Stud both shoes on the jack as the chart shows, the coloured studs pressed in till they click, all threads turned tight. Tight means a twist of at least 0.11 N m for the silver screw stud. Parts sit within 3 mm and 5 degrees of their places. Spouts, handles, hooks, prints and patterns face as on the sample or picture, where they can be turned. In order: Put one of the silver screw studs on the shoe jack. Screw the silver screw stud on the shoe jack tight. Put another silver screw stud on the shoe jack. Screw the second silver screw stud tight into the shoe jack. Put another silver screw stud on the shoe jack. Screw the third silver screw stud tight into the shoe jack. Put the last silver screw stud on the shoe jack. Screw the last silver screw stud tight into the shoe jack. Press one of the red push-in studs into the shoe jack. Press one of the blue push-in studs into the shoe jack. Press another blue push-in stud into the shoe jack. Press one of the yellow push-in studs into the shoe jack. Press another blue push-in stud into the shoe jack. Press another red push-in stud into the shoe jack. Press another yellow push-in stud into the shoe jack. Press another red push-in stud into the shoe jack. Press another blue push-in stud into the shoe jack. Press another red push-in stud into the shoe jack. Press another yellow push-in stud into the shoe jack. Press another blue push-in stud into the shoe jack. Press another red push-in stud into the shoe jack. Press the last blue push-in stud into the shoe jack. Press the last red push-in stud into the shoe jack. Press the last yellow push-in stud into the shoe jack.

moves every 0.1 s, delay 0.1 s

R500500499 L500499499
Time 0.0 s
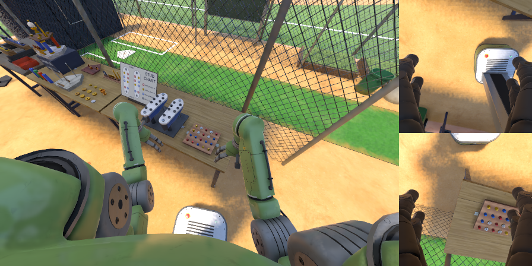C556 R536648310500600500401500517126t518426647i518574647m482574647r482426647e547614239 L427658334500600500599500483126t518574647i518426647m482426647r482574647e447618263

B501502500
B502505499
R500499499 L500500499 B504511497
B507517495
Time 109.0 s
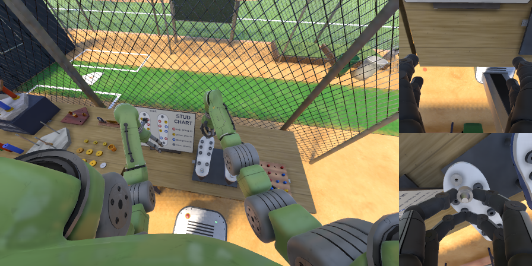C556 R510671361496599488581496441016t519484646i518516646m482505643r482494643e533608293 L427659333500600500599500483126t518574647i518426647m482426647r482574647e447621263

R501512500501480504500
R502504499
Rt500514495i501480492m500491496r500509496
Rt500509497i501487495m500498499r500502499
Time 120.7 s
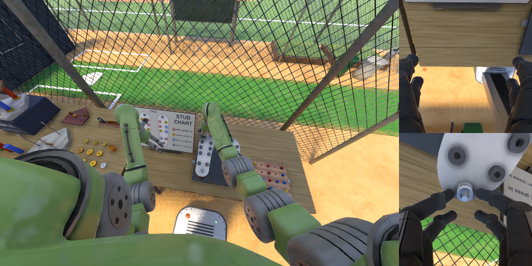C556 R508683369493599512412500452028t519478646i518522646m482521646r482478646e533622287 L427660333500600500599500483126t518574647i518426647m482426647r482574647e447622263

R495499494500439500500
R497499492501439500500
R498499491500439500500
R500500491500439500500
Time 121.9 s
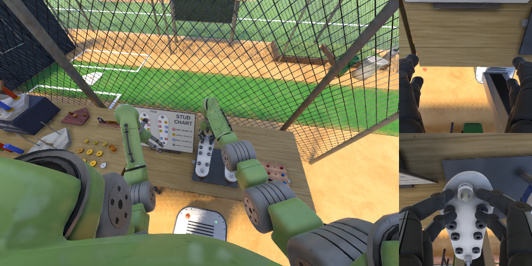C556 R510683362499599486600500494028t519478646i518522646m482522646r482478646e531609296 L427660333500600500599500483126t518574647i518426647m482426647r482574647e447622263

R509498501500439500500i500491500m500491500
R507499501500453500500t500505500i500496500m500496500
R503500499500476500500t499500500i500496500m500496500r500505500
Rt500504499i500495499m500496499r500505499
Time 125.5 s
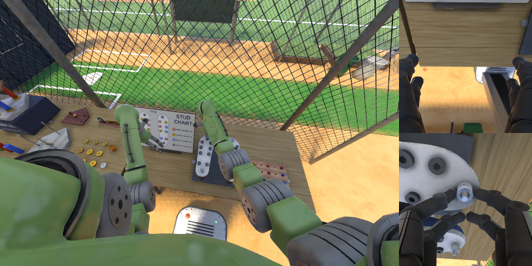C556 R515683366514599500498500600023t518480646i518519646m482508642r482491642e529619292 L427660333500600500599500483126t518574647i518426647m482426647r482574647e447622263

R501499500500487500500t500499500m500508502r500493502
R500499503500463501500i500501500m500509503r500491503
R498499505500446501500m500509503r500491503
R497499504500441500500m500507502r500493502
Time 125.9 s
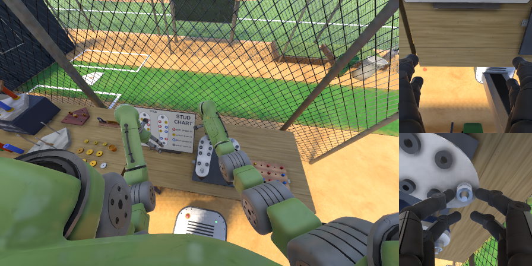C556 R514683367512599505463500593026t518478646i518521646m482516645r482484645e530620291 L427660333500600500599500483126t518574647i518426647m482426647r482574647e447622263

R496499504501441500500
R495499503501441500500m500503501
R494500502500440500500
R493499501500440500500
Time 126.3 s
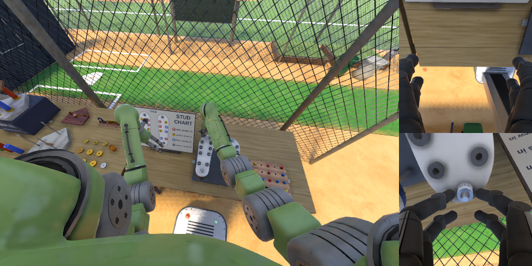C556 R512683370504599513405500531027t518478646i518522646m482521646r482479646e532623288 L427660334500600500599500483126t518574647i518426647m482426647r482574647e447622263

R493499498500440500500
R494499496500440500500
R495500495500440500500
R495499494500440501500
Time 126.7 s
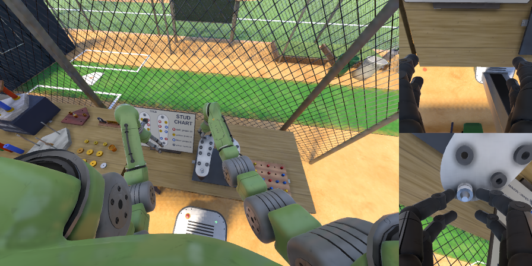C556 R508683369493599511416500446027t518478646i518522646m482522646r482479646e533622287 L427660333500600500599500483126t518574647i518426647m482426647r482574647e447622263

R496499493500440501500
R498499492501440500500
R499499491501441500500
R501499491500440500500
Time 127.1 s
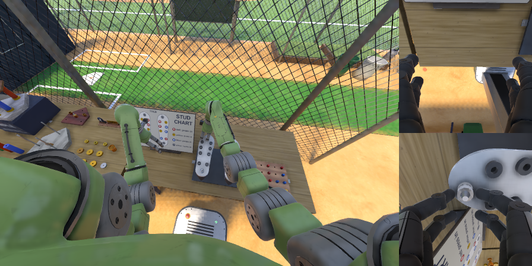C556 R506683366486599502488500401027t518478646i518522646m482522646r482479646e534619290 L427660333500600500599500483126t518574647i518426647m482426647r482574647e447622263

R503499491500440500500
R505499492500440500500
R506499493500440500500
R507499494500440500500
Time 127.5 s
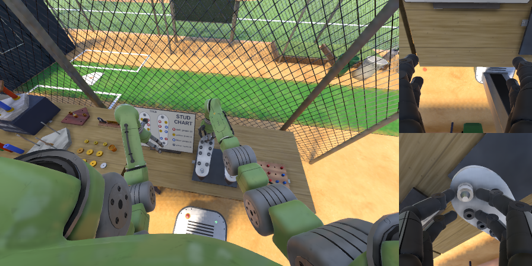C556 R508683363491599489577500436027t518478646i518522646m482522646r482479646e533612295 L427660333500600500599500483126t518574647i518426647m482426647r482574647e447622263

R507499495500440500500t500505500i500495500m500495500r500504500
R508498497500440500500t500511500i500490500m500489500r500510500
R507499498500453500500t500504498i500493498m500493498r500506498
R504499498500477500500t500517492i500475488m500475488r500525489
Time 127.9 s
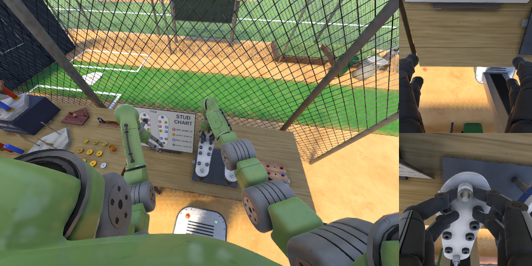C556 R511683362502599486599500512018t518483647i518518647m482514646r482485646e531607297 L427660333500600500599500483126t518574647i518426647m482426647r482574647e447622263

Rt500531481i500457471m500461472r500539473
Rt500538474i500450459m500457464r500543464
Ri500451460m500463469r500537468
Rt500539474i500449459m500462469r500539468
R500498499500504500500
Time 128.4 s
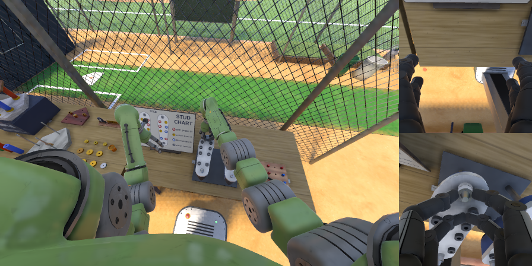C556 R511683361503599486598500517014t518485645i518516645m482504640r482495641e530607297 L427660333500600500599500483126t518574647i518426647m482426647r482574647e447622263

R498498499500523501500t500538475
R496498499501543501500
R494498500501553500500
R494498501500554500500
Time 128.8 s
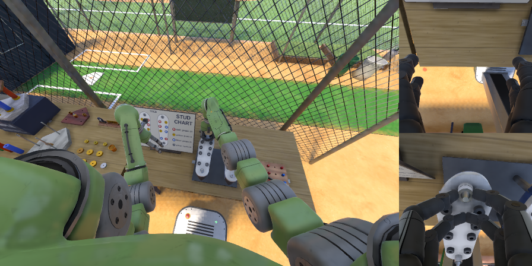C556 R510683362498599486599500485014t518485645i518516645m482504641r482496641e531609296 L427660333500600500599500483126t518574647i518426647m482426647r482574647e447622263

R495498503500555500500
R496498504500555500500
R497498504501555500500
R498498505501555500500
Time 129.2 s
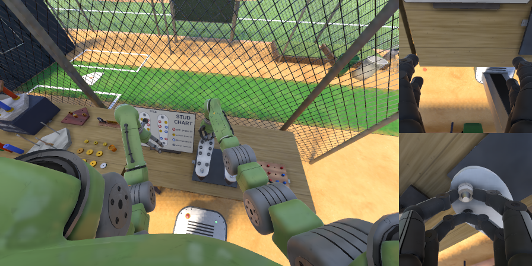C556 R507684364488599493549500413014t518485645i518516645m482504641r482496641e533616292 L427660333500600500599500483126t518574647i518426647m482426647r482574647e447622263

R500498505500555500500
R501498506500555500500
R502498505500555500500
R504498505500555500500
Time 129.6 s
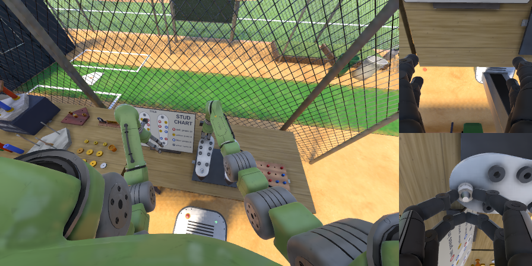C556 R506684367487599504470500404014t518485645i518516645m482504641r482496641e534621289 L427660333500600500599500483126t518574647i518426647m482426647r482574647e447622263

R505498504500555500500
R506498503500556500500
R506498502500555500500
R507498501500555500500
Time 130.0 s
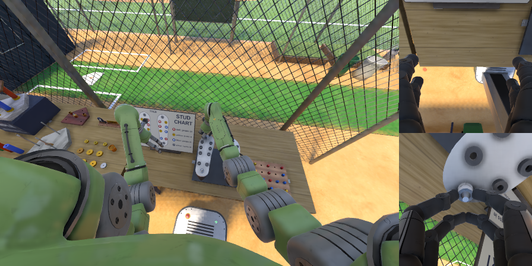C556 R508684369492599512415499447014t518485645i518516645m482504641r482496641e534623287 L427660333500600500599500483126t518574647i518426647m482426647r482574647e447622263

R507498499500555500500
R507498498500555500500
R507498497499555500500
R506498496499553500500
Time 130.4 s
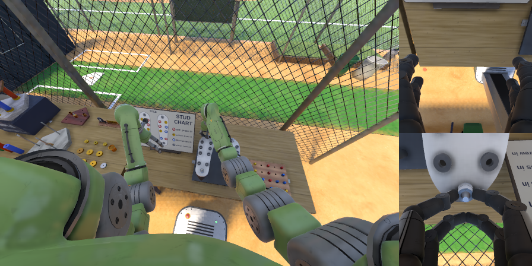C556 R512684370503599514403499525014t518485645i518516645m482504641r482496641e532623287 L427660333500600500599500483126t518574647i518426647m482426647r482574647e447622263

R505498496500542500500
R503498496500531500500
R503498497500525500500
R502498497500523500500
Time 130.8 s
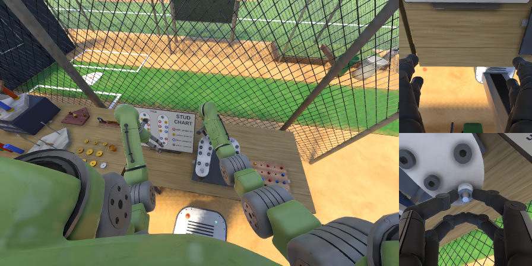C556 R514684368510599509436500577014t518485645i518516645m482504641r482496641e531622289 L427660333500600500599500483126t518574647i518426647m482426647r482574647e447622263

R502498498500514500500
hold
R501498499
R501498499500501500500
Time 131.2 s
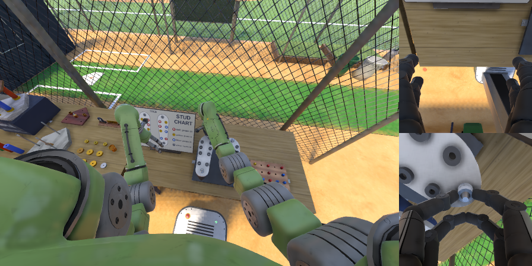C556 R514684368512599506454500589014t517485645i518516645m482504641r482496641e530621290 L427660333500600500599500483126t518574647i518426647m482426647r482574647e447622263

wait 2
R501499499t501530483i500458472m500469478r500531478
Rt500511496i500483494m500488494r500512494
Rt500499500i500500501m500500501r500500501
R501498499t500499500i500501500m500501500r500499500
Rt500499499i500502499m500501499r500499499
R501498499i500501499m500500499
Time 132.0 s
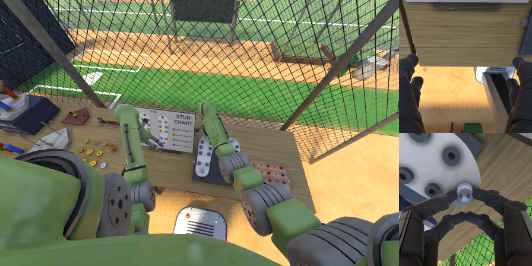C556 R514683368512599507454500589019t517482646i518517646m482507642r482493643e530621290 L427660334500600500599500483126t518574647i518426647m482426647r482574647e447622263

R501495498
R501491498
R501484499500496500500
R502477498500493500500t501500501i500500501m500507503r500493503
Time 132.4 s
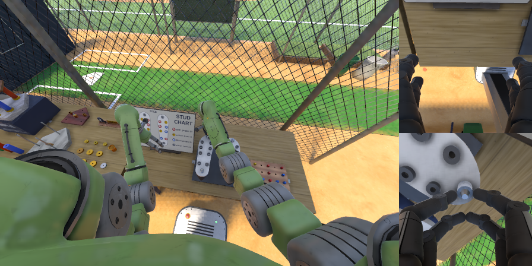C556 R514681368512599506454500589020t517482645i518518645m482507642r482493642e530620290 L427660333500600500599500483126t518574647i518426647m482426647r482574647e447622263

R510473491500492501500t501499501i500501501m500510504r500491504
R521474481500492500500m500510504r500490504
R532483472500491500500t501499501i500501501m500507503r500493503
R539493465499491500500m500504501r500495501
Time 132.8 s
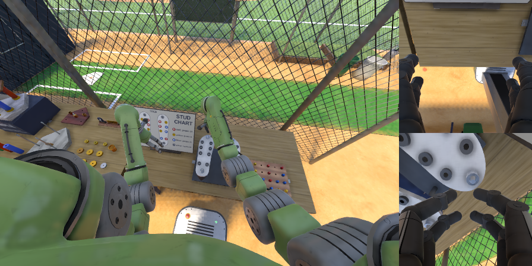C556 R520670363511599509443499582022t518481646i518519646m482516645r482484645e535625282 L427660333500600500599500483126t518574647i518426647m482426647r482574647e448622263

R542499462499491500500i500501500
R542501463499492499500t500499500m500502500
R542501463499492499500
R542501463500491499500
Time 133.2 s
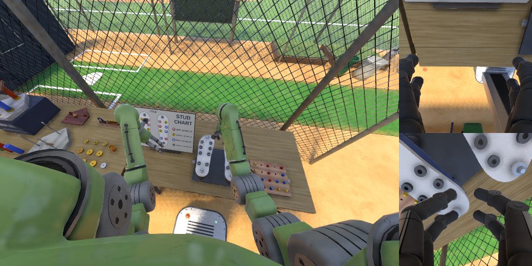C556 R535669350509599510434499575023t518480647i518520647m482519646r482480646e541631272 L427660334500600500599500483126t518574647i518426647m482426647r482574647e447622263

R542501463500491500500
R541501463499492500500
R541502462499492499500
R542504462500491499500
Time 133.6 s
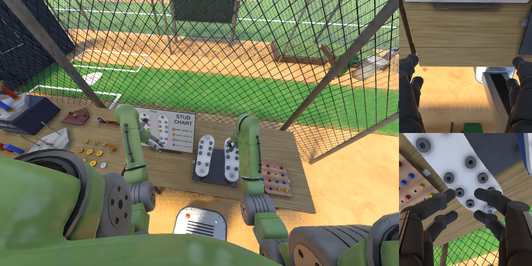C556 R555669333508599512424498565024t518479646i518520646m482520646r482480646e549636252 L427660334500600500599500483126t518574647i518426647m482426647r482574647e447622264

R541509463500491499500
R540515464499491499500
R537523466499492499500
R534529469500492499500
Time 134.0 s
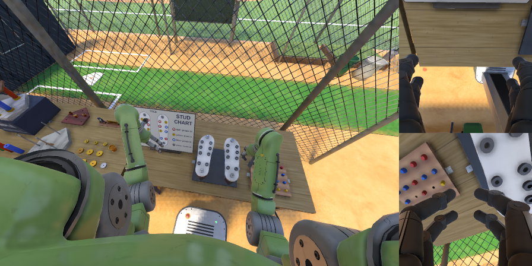C556 R570673320506599513417498556024t518479646i518520646m482520646r482480646e550638241 L427660334500600500599500483126t518574647i518426647m482426647r482574647e447622264

R529536473500492499500
R525542476500492498500
R522546479501491498500
R520546481501491499500
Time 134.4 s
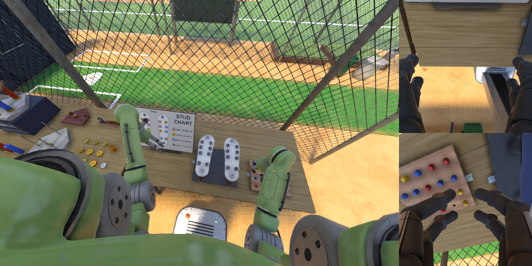C556 R584691308506599514410499544024t518479646i518520646m482520646r482480646e547642230 L427660334500600500599500483126t518574647i518426647m482426647r482574647e447622264

R515546485501492499500
R511543489501492499500
R506536493501491499500
R502525496501492499500
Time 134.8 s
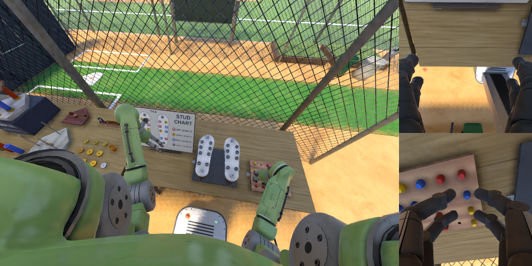C556 R589708302504599515406499533024t518479646i518520646m482520646r482480646e545644228 L427660334500600500599500483126t518574647i518426647m482426647r482574647e447622264

R500513498
R499504499
hold
R500499499500499499500
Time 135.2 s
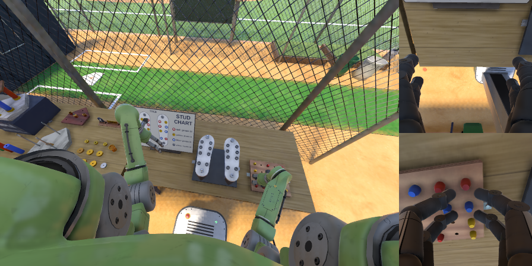C556 R590715302504599516404499526024t518479646i518520646m482520646r482480646e545645227 L427660334500600500599500483126t518574647i518426647m482426647r482574647e447622264

hold
hold
R500507500e500508500
R499514500
